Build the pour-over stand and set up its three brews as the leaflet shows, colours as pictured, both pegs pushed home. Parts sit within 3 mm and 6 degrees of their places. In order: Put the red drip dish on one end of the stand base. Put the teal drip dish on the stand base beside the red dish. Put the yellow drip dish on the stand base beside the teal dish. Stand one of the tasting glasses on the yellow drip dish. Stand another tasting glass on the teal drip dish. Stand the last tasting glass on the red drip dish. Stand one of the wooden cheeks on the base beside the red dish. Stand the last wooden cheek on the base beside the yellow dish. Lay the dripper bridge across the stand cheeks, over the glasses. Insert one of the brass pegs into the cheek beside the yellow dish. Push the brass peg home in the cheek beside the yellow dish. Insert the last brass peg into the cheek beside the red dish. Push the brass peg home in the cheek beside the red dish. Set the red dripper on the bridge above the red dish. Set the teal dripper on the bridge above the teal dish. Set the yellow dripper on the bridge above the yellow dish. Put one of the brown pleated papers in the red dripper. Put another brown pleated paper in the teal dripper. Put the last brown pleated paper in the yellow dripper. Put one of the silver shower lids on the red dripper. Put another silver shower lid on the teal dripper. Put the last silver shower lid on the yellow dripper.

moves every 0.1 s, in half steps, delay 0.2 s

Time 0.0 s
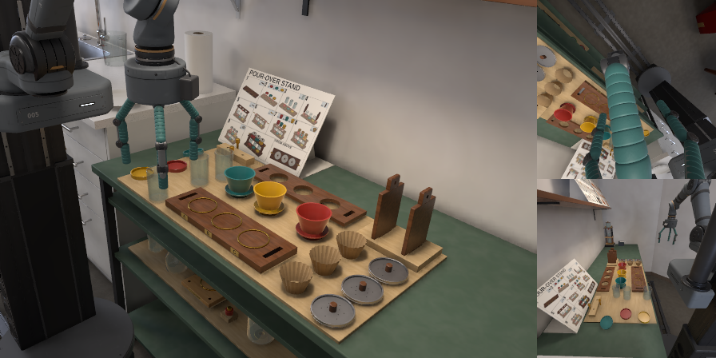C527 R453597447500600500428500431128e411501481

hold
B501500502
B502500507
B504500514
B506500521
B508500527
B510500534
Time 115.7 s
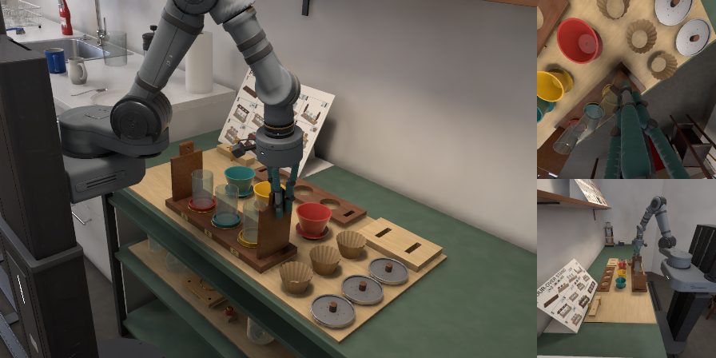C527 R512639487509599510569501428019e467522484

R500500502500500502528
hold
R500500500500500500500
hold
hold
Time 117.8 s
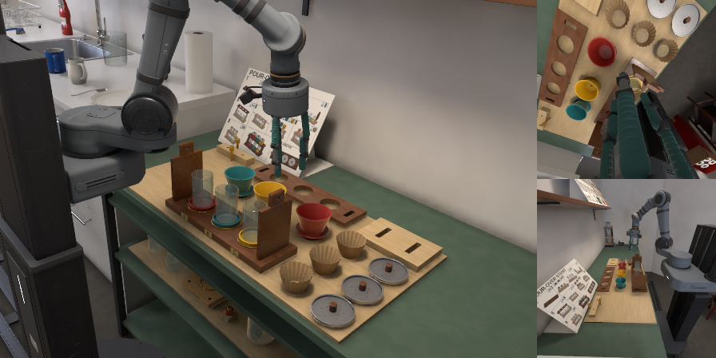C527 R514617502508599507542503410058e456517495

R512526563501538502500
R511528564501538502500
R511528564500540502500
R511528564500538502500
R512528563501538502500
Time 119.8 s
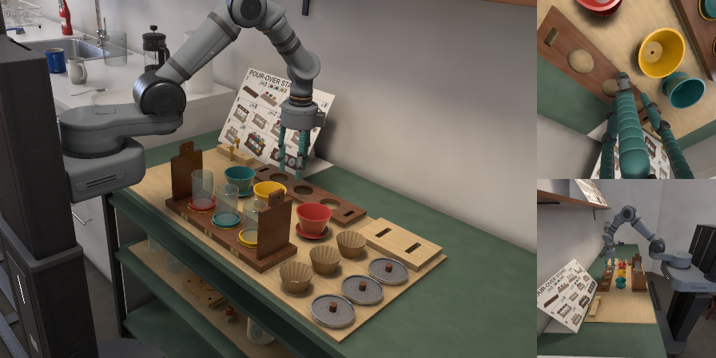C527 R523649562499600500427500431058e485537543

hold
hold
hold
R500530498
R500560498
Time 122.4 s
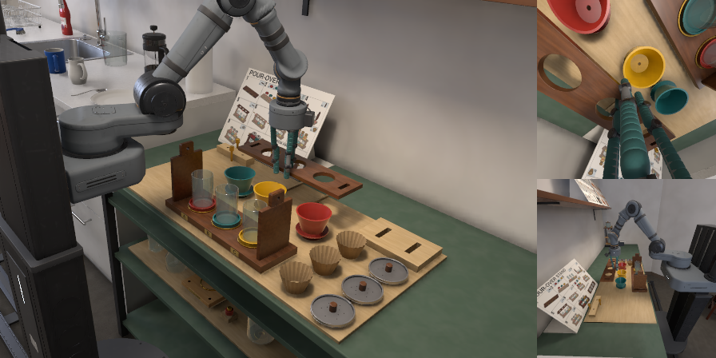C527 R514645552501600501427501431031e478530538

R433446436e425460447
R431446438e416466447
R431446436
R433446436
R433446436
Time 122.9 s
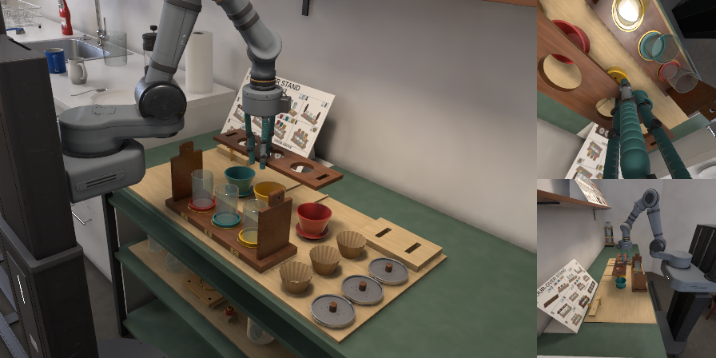C527 R496631535501600501427501431031e458517522

R433448438
R436450441e407506451
R455464456e445508437
R474478473e484504424
R482486481e502502426
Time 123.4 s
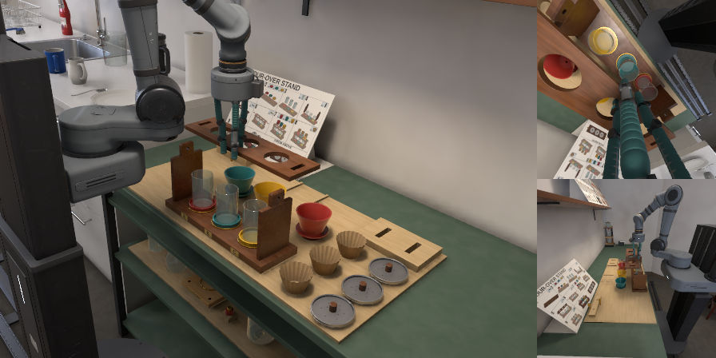C527 R479617519501600501427501431031e431515507

R481488483e498500434
R480486483e495502445
R481486483e491500453
R481488483e490500456
R481508483e496500466
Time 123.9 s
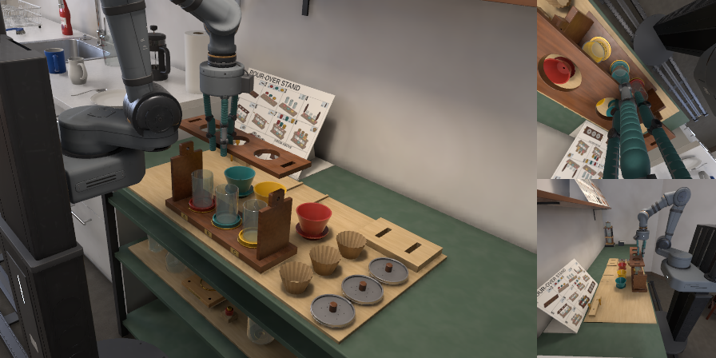C527 R474613514500600500427500431031e427515489

R480536483e507498479
R485548486e515496491
R491536494e515498499
R498522500e512498501
R500512500e508500500
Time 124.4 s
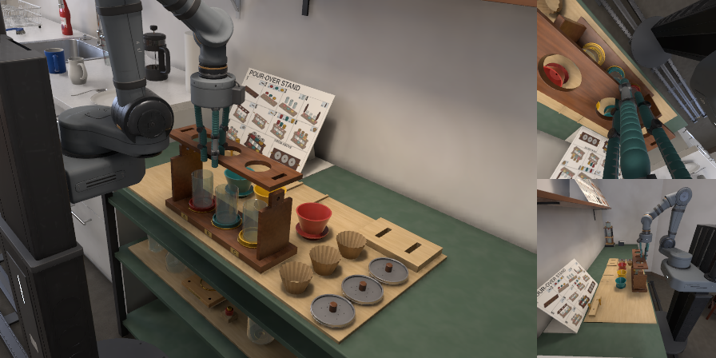C527 R470620509500600500427500431031e428515482

R500506500e504500499
Re503500497
hold
hold
hold
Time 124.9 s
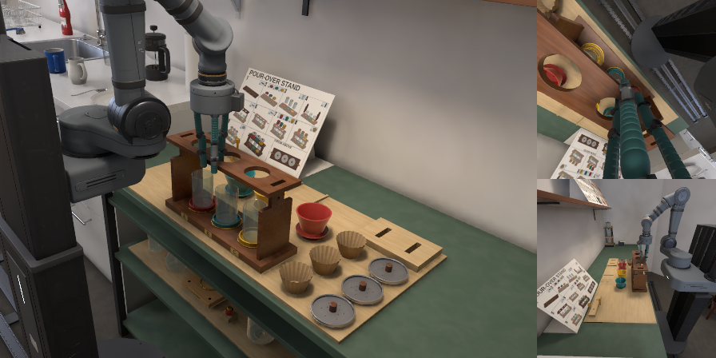C527 R470623509500600500427500431031e431514482

R500502500
R498504500
R498508501
R498508501
R500508502e509502498
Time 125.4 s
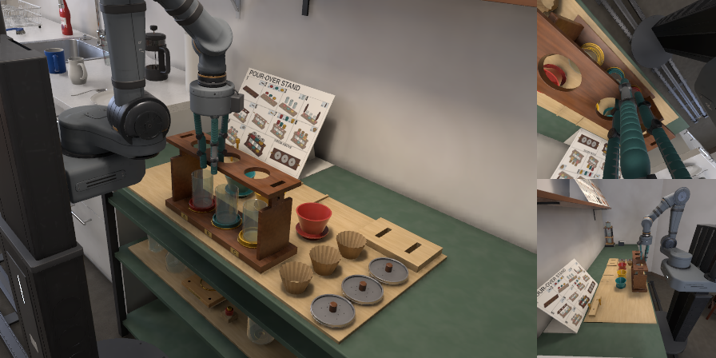C527 R469624509500600500427500432031e431514482

R500508500e511502497
R498510500e508502500
R500510500e506500501
R500510500e506502501
R500508500e508502502
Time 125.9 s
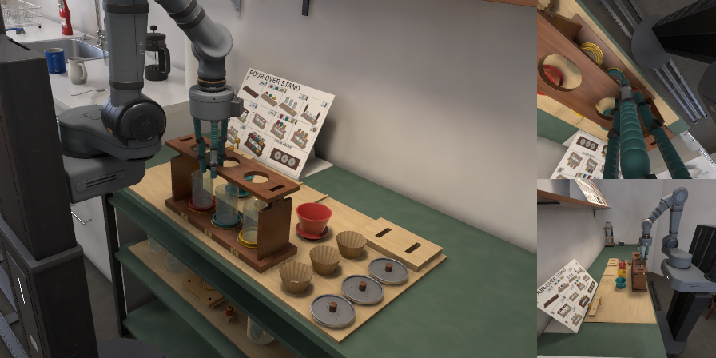C527 R469626510500600500427500431031e434514483

R500508500e506502501
R500508500e506502501
R500510500e506502501
R500508500e504502501
R500508500e505504503
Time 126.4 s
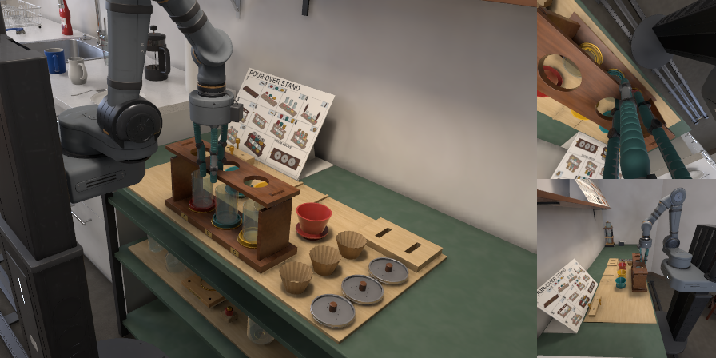C527 R469629510500600500427500431031e436515484

R500508500e505504503
R500510500e505504503
R500510500e506504501
R500510500e506504501
R498508500e505504503
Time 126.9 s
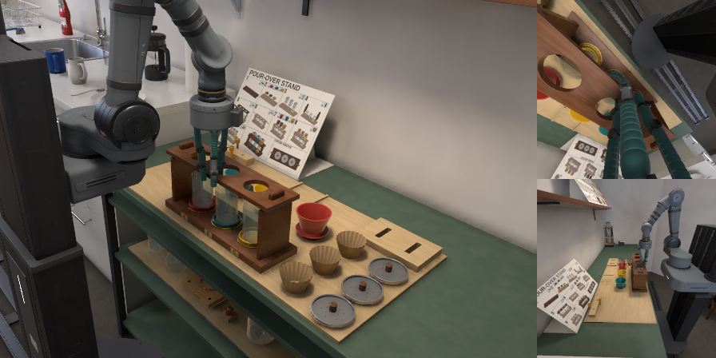C527 R469632510500600500427500431031e438515485

R500506500e502504500
Re502504500
hold
hold
R502500500
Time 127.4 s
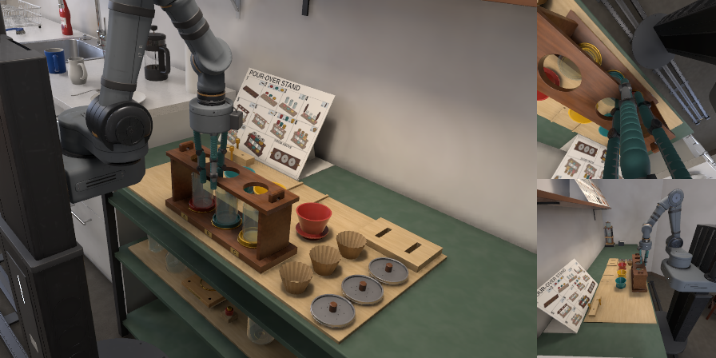C527 R469634510500600500427500431031e439516485

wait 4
R500498500
hold
hold
hold
R500500500500500500518
hold
hold
hold
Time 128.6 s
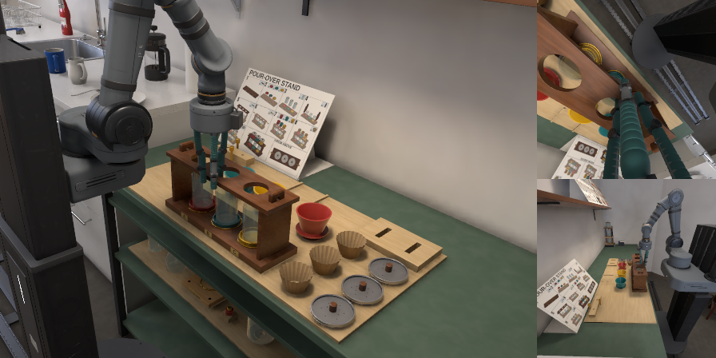C527 R469634510500600500427500431031e439516485

hold
hold
hold
hold
R500476500
R500450500
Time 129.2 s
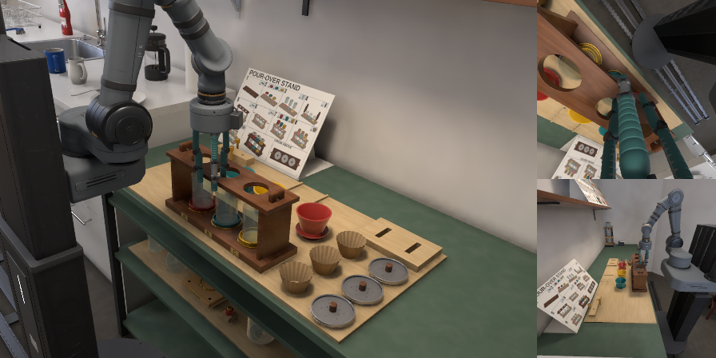C527 R469634510500600500427500431050e439516485

R498444500
R498452500
R500470502
hold
R500500500
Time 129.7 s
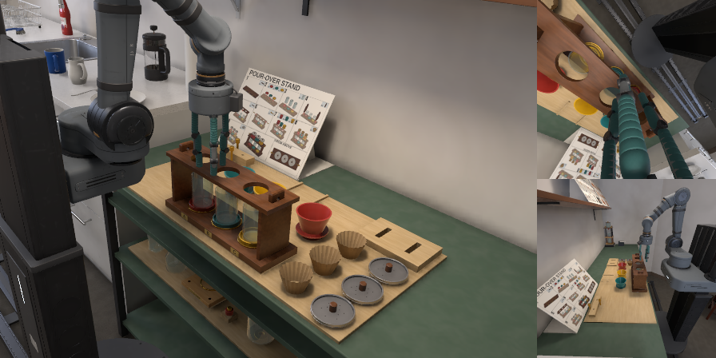C527 R469623509500600500427501431050e432514480

hold
B500499500
B500490500
B500475500
B500461500
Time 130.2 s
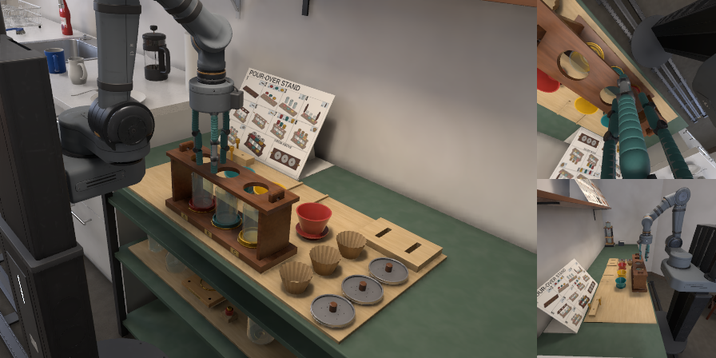C527 R469622509500600500427500431050e432514480

B501456500
B501462500
B500478500
hold
hold
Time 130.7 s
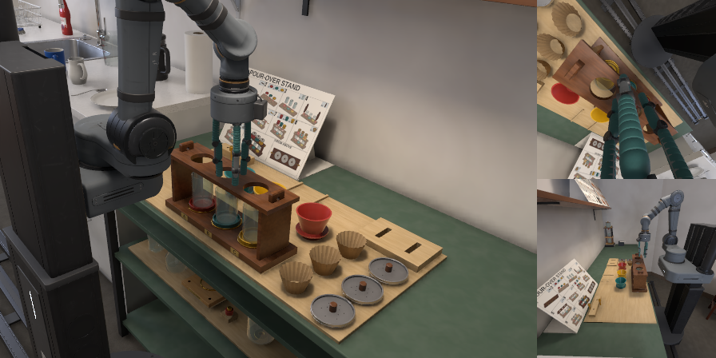C527 R482622496500600500427500431050e444514467

hold
hold
hold
hold
hold
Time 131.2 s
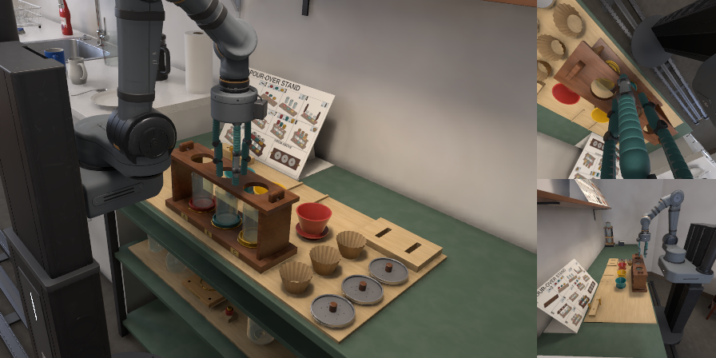C527 R483622496500600500427500431050e445514466

R501466506
R500436516500498500486
R497444538495494497500
R495476563489488493500
R495506589486482490500
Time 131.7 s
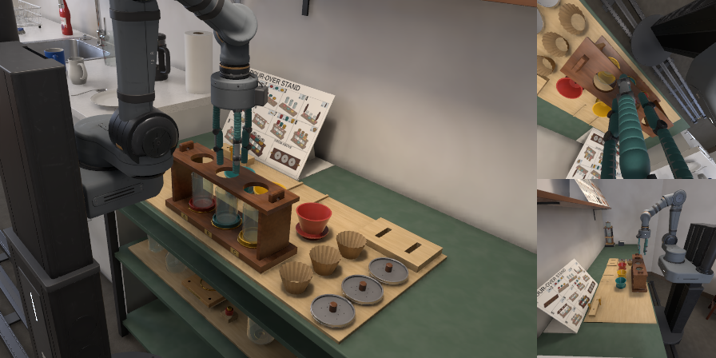C527 R483613498501600500428501431047e442514464

R493524603484480490500
R490530609484480488500
R490532609486480488500
R492532609488480489500
R492530607488480489500
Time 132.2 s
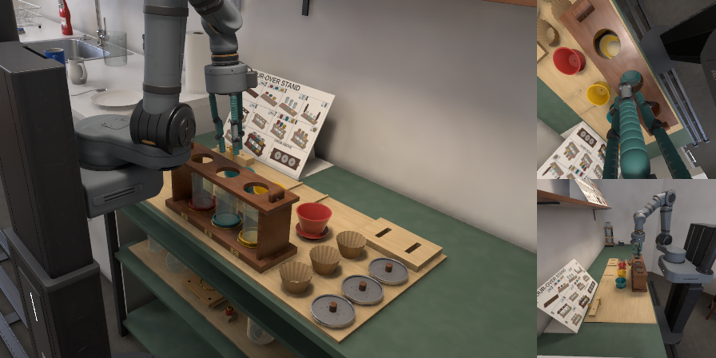C527 R480617523512598487440496420036e453515481

R492530607486480488500
R492530607486480488500
R492532609489480487500
R492530607489480487500e481552619
R493530605486480488500
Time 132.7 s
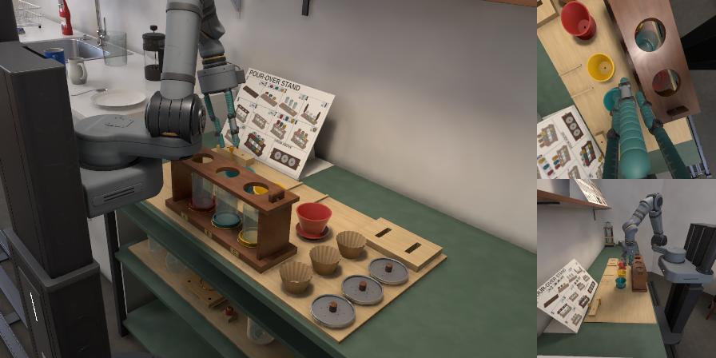C527 R478625552525594477455490411036e456521517

R495530606486480488500
R494532608488480489500
R494532608489480487500
R494530608487480486500
R494528608486478488500
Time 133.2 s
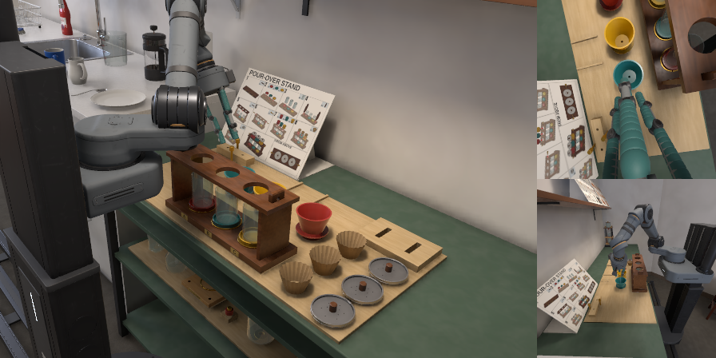C527 R475633580539587470470482407036e450536550

R494530610486478488500
R494530608487480486500
R494530608487480486500
R495530606486478488500
R496536585490482489500
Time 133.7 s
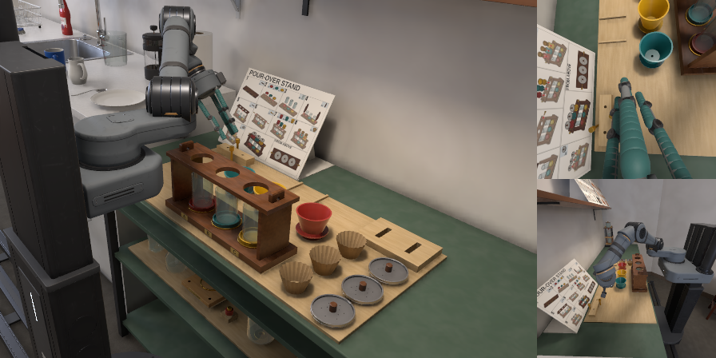C527 R473641610554577467484471406036e440555579

R497542561494486492500
R503536532
R505528512
R505518503
R502512500
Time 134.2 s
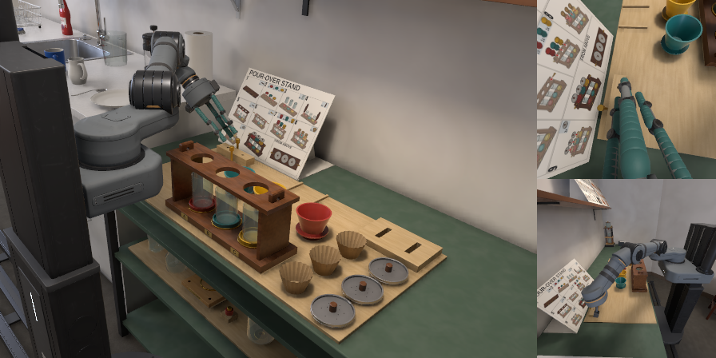C527 R471651626563571467492464407036e429575596

hold
R500502500
hold
hold
hold
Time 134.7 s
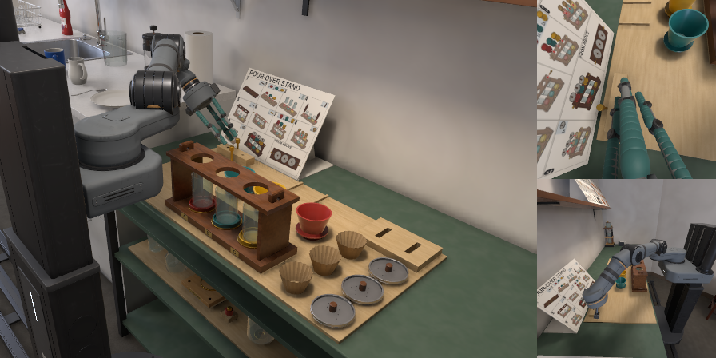C527 R471653626563571468492465407036e429577597

R506522499
R513542497
R511544497
R504534501
R498518501
hold
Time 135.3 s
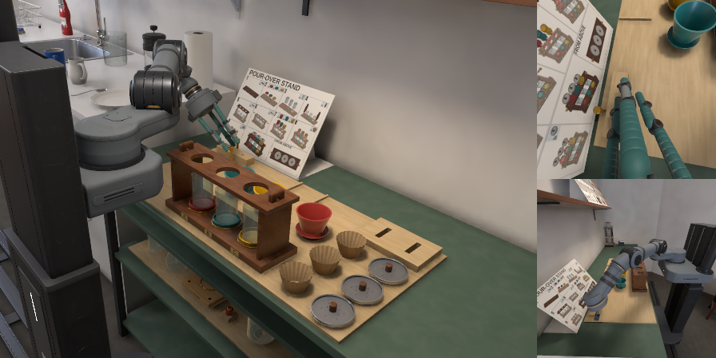C527 R473660626563571468492465407036e430582597

R502500500
R502500500502500500473
R500502500
hold
hold
